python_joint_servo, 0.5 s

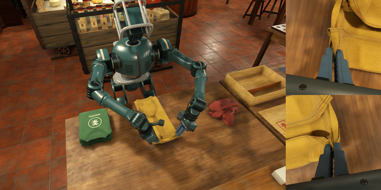R joints 97 18 -103 54 -57 69 -59, 614 -55 864, 4 44 -90, 100 -1 4, 5. L joints 93 20 -94 56 -66 72 -59, 614 71 863, 5 -44 -90, -100 -1 -5, 6. Torso joints 263. Base. Camera 1102 -277 1691, -70 22 -68, 32 95 -2
right.servo_j([1.695, 0.306, -1.798, 0.945, -0.995, 1.202, -1.035])
right.gripper.move(0.005)
left.servo_j([1.621, 0.357, -1.634, 0.971, -1.150, 1.265, -1.022])
left.gripper.move(0.006)
torso.move(0.263)
base.move(0.000, 0.000, 0.000)

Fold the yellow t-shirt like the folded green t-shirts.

right.servo_j([1.721, 0.334, -1.801, 1.009, -1.005, 1.184, -1.004])
left.servo_j([1.659, 0.384, -1.667, 1.029, -1.127, 1.243, -1.005])
left.gripper.move(0.005)
torso.move(0.261)
